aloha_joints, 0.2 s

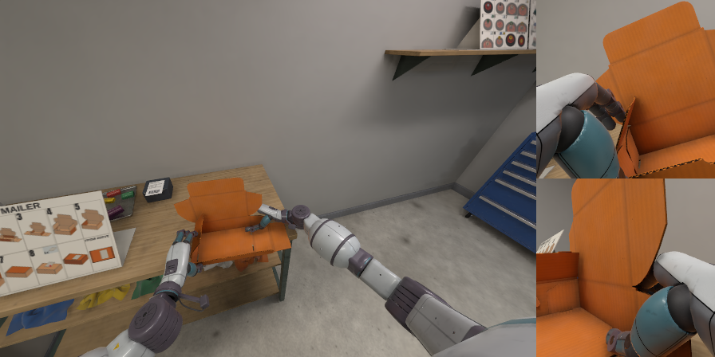R joints 36 31 -33 80 121 -43 -50, 694 -66 862, -3 81 -58, 73 41 54, 27, tips 32 40 151, 30 88 155, 6 86 155. L joints 15 45 -40 130 -35 -51 84, 569 136 930, 64 -20 -74, -77 -10 -63, 92, tips 21 -2 153, 30 -115 154, 6 -114 154. Torso joints 539. Base. Head -15 37. Camera 148 -21 1532, 77 -21 -60, -26 -97 0
[0.259, 0.786, -0.703, 2.260, -0.605, -0.899, 1.471, 0.77, 0.021, -0.002, 0.153, 0.030, -0.115, 0.154, 0.006, -0.114, 0.154, 0.624, 0.549, -0.572, 1.403, 2.108, -0.752, -0.870, 0.23, 0.032, 0.040, 0.151, 0.030, 0.088, 0.155, 0.006, 0.086, 0.155, 0.539, 0.000, 0.000, 0.000, -0.263, 0.645]

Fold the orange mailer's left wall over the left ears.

[0.403, 0.852, -0.798, 2.259, -0.373, -0.895, 1.316, 0.76, 0.022, -0.003, 0.153, 0.031, -0.113, 0.155, 0.006, -0.114, 0.154, 0.620, 0.540, -0.569, 1.389, 2.109, -0.761, -0.895, 0.31, 0.021, 0.029, 0.153, 0.030, 0.086, 0.154, 0.006, 0.086, 0.155, 0.539, 0.000, 0.000, 0.000, -0.263, 0.645]
